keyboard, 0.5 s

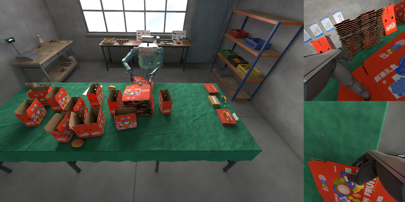R -288 1244 1867, 73 34 -60, -36 93 10, 10, tips 15 33 124, 22 58 126, 4 58 125. L -38 1267 1763, -32 89 -33, -8 32 94, 96, tips 15 12 123, 21 -105 124, 4 -106 126. Base. Camera 1322, 1 67 74, 100 -1 0

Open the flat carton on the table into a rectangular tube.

R> d3 r6 q1 j4 z50 thumb 0 -25 0 index -1 31 -2 middle 0 25 0 L> a1 f4 l1
